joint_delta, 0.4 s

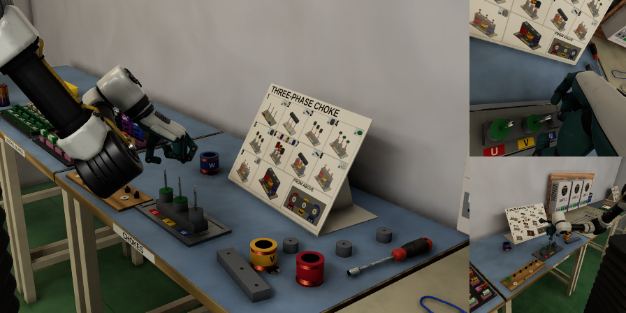R joints -7 34 111 -3 -109 98, 313 -481 135, 0 0 -100, -10 -99 0, 27, tips 16 17 107, 16 76 108, 6 44 74, -10 40 66, -21 39 60. Torso joints 447. Base. Camera -1042 -489 663, 93 -10 -35, -11 -99 -1

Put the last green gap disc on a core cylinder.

R594383465388569270501t500500500i499501501m500500499r500500499l500501499 B500500500
